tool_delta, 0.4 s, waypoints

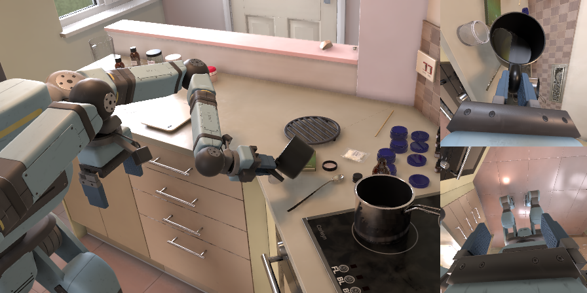R -252 491 715, 0 100 0, -48 0 -88, 94. L 47 718 1064, 86 38 33, 47 -84 -26, 19. Camera 833, -6 52 85, 99 11 0

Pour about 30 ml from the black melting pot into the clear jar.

R500500500 L505494495490500491481
